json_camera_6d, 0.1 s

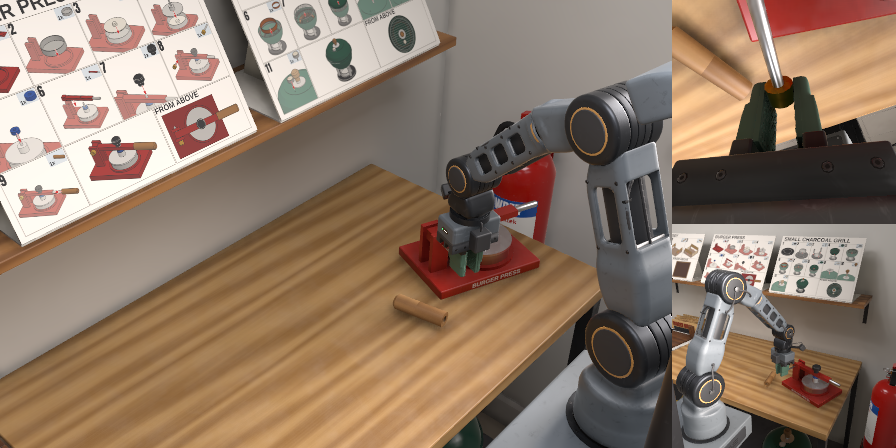R 230 71 1596, 0 82 57, 90 -24 36, 19. Base. Camera 1068, 0 -82 -57
{"arm": {"position": [0.230, 0.071, 1.596], "rotation": [-0.432, -0.509, 0.744, 0.902, -0.245, 0.356], "gripper": 0.019}, "base": [0.000, 0.000, 0.000]}

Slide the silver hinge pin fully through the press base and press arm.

{"arm": {"position": [0.229, 0.068, 1.598], "rotation": [-0.433, -0.510, 0.743, 0.901, -0.246, 0.357], "gripper": 0.001}, "base": [0.000, 0.000, 0.000]}
